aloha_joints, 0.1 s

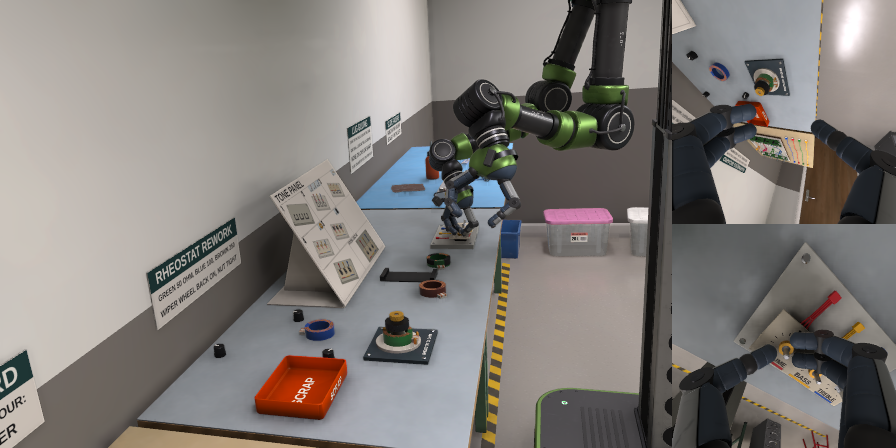R joints -26 16 59 37 -91 65, 442 32 27, 0 0 -100, 73 -69 0, 13, tips 0 -16 129, 12 14 131, -12 15 130. L joints 42 -3 115 -37 -106 -56, 345 558 229, 31 39 -87, -94 24 -23, 56, tips 0 37 134, 12 -36 136, -12 -36 136. Torso joints 836. Base. Camera 213 1723 572, 32 -91 -28, -95 -31 -9
[0.727, -0.059, 2.001, -0.651, -1.843, -0.970, 0.44, 0.000, 0.037, 0.134, 0.012, -0.036, 0.136, -0.012, -0.036, 0.136, -0.459, 0.278, 1.027, 0.645, -1.583, 1.134, 0.10, 0.000, -0.016, 0.129, 0.012, 0.014, 0.131, -0.012, 0.015, 0.130, 0.836, 0.000, 0.000, 0.000]

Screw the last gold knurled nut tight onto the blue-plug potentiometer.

[0.728, -0.060, 2.002, -0.650, -1.843, -0.970, 0.44, 0.000, 0.036, 0.134, 0.012, -0.036, 0.136, -0.012, -0.036, 0.136, -0.454, 0.240, 1.141, 0.650, -1.635, 1.165, 0.16, 0.000, -0.020, 0.129, 0.012, 0.017, 0.131, -0.012, 0.018, 0.130, 0.836, 0.000, 0.000, 0.000]
